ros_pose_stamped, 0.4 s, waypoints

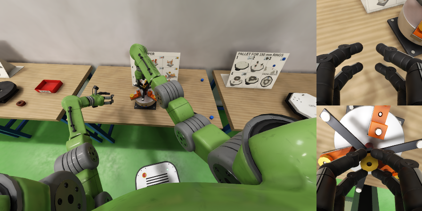R 662 -25 180, 0 0 -100, 4 -100 0, 4, tips 19 -11 147, 18 10 147, -18 11 147, -18 -10 146. L 642 230 141, 61 -46 -64, -60 -80 0, 19, tips 18 18 147, 18 -18 147, -18 -18 147, -18 18 146. Base. Camera 105 -13 742, 54 -12 -83, -21 -98 0
right_pose: {position: {x: 0.6618, y: -0.0247, z: 0.1797}, orientation: {x: -1.000, y: -0.022, z: 0.002, w: 0.000}}
right_gripper: {position: 0.0045}
right_thumb: {thumb_x: 0.0185, thumb_y: -0.0105, thumb_z: 0.1468}
right_index: {index_x: 0.0184, index_y: 0.0100, index_z: 0.1466}
right_middle: {middle_x: -0.0184, middle_y: 0.0109, middle_z: 0.1466}
right_ring: {ring_x: -0.0184, ring_y: -0.0105, ring_z: 0.1464}
left_pose: {position: {x: 0.6415, y: 0.2298, z: 0.1414}, orientation: {x: 0.859, y: -0.288, z: 0.402, w: 0.135}}
left_gripper: {position: 0.0195}
left_thumb: {thumb_x: 0.0181, thumb_y: 0.0176, thumb_z: 0.1469}
left_index: {index_x: 0.0184, index_y: -0.0179, index_z: 0.1466}
left_middle: {middle_x: -0.0184, middle_y: -0.0180, middle_z: 0.1465}
left_ring: {ring_x: -0.0184, ring_y: 0.0179, ring_z: 0.1464}
base: {forward: 0.0000, left: 0.0000, turn_left: 0.000}

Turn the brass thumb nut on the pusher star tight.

right_pose: {position: {x: 0.6613, y: -0.0243, z: 0.1799}, orientation: {x: -0.993, y: 0.121, z: 0.003, w: 0.001}}
right_gripper: {position: 0.0070}
right_thumb: {thumb_x: 0.0186, thumb_y: -0.0122, thumb_z: 0.1469}
right_index: {index_x: 0.0184, index_y: 0.0110, index_z: 0.1466}
right_middle: {middle_x: -0.0184, middle_y: 0.0124, middle_z: 0.1466}
right_ring: {ring_x: -0.0184, ring_y: -0.0122, ring_z: 0.1465}
left_pose: {position: {x: 0.6415, y: 0.2299, z: 0.1412}, orientation: {x: 0.859, y: -0.288, z: 0.402, w: 0.135}}
left_gripper: {position: 0.0199}
left_index: {index_x: 0.0184, index_y: -0.0175, index_z: 0.1467}
left_middle: {middle_x: -0.0184, middle_y: -0.0183, middle_z: 0.1463}
left_ring: {ring_x: -0.0184, ring_y: 0.0180, ring_z: 0.1463}
base: {forward: 0.0001, left: 0.0000, turn_left: 0.000}
